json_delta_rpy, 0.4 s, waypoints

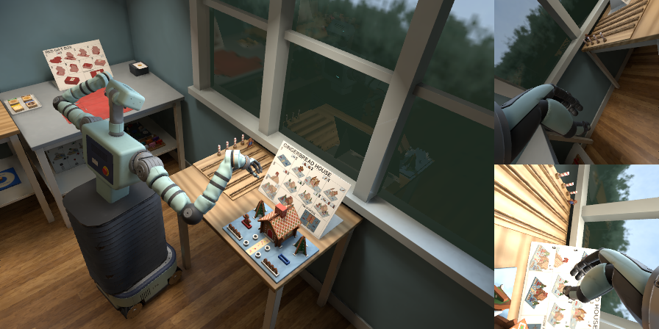R 412 -595 226, 31 -54 -78, 87 49 2, 21, tips 13 23 104, 18 56 105, 4 57 105. L 336 329 220, 0 0 -100, -88 48 0, 22, tips 12 -22 105, 18 -57 105, 4 -57 105. Base. Camera -579 -1328 1297, 60 49 -64, 66 -75 5

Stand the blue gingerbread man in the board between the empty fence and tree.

{"right": {"position": {"x": 99.6, "y": 105.8, "z": -6.0}, "rotation": {"roll": -0.8, "pitch": -0.2, "yaw": 18.9}, "thumb": {"thumb_x": 0.0, "thumb_y": -0.2, "thumb_z": 0.0}, "index": {"index_x": 0.0, "index_y": 0.6, "index_z": 0.1}, "middle": {"middle_x": 0.0, "middle_y": 0.7, "middle_z": 0.2}}, "left": {"position": {"x": 0.1, "y": -0.1, "z": -0.1}, "rotation": {"roll": -0.1, "pitch": 0.0, "yaw": 0.0}, "thumb": {"thumb_x": 0.2, "thumb_y": -0.1, "thumb_z": -0.4}, "index": {"index_x": 0.0, "index_y": -0.7, "index_z": 0.2}, "middle": {"middle_x": 0.0, "middle_y": -0.3, "middle_z": -0.4}}, "base": {"forward": 0.0, "left": 0.1, "turn_left": 0.0}}
